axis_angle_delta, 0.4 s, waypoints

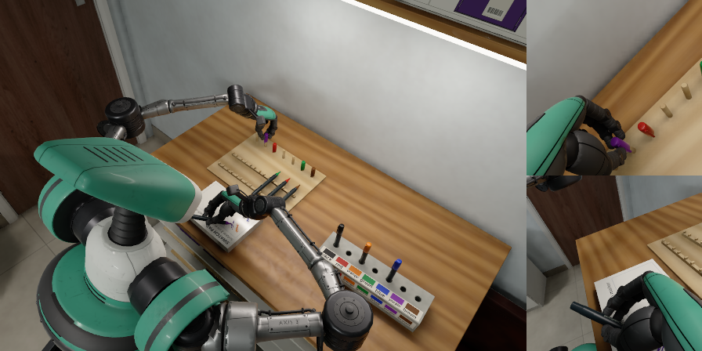R 348 50 67, -66 33 -68, 53 84 -12, 8, tips 15 34 124, 24 57 126, 6 57 125, -10 42 56, -22 41 52. L 712 184 62, 0 1 -100, -99 15 0, 6, tips 15 -36 124, 24 -59 125, 6 -55 124, -10 -40 62, -21 -40 56. Base. Camera -3 -497 970, 48 46 -75, 71 -71 2

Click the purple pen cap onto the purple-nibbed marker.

right position: 1.6 0.0 2.3; rotation: -0.08 0.67 0.74 0.6; gripper: 0.0; thumb: 0.1 1.5 -0.5; index: -0.1 -0.8 -0.3; middle: 0.0 -0.7 -0.3; ring: 0.0 -0.1 0.1; little: 0.1 -0.1 0.1
left position: -1.7 -5.7 4.3; rotation: -0.14 -0.31 -0.94 0.9; gripper: 0.0; thumb: 0.1 -0.9 -0.3; index: -0.1 0.7 -0.2; middle: 0.0 0.3 -0.1; ring: 0.0 0.0 -0.3; little: 0.0 0.0 -0.2
base: 0.0 0.0 0.0
